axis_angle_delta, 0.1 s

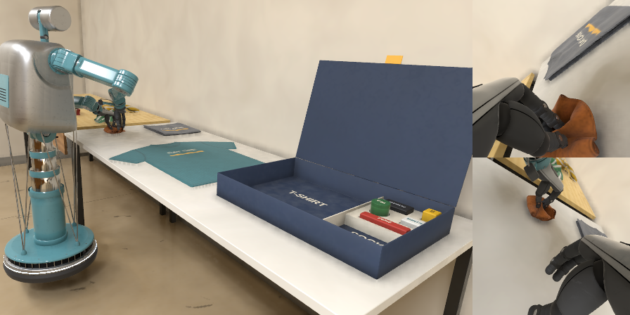R 356 -160 98, 0 0 -100, 68 73 0, 49, tips 15 15 124, 21 79 125, 4 78 125. L 464 118 38, 26 4 -96, -95 -15 -27, 2, tips 15 -34 125, 22 -50 126, 3 -51 125. Base. Camera -680 -1990 506, 71 65 -27, 68 -73 5

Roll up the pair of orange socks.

right position: 0.0 0.0 0.0
left position: 0.1 0.1 0.4; rotation: -0.19 0.98 0.00 3.0; gripper: 0.0; thumb: 0.2 -2.4 -0.8; index: -0.3 1.5 -0.6; middle: 0.1 0.5 -0.3
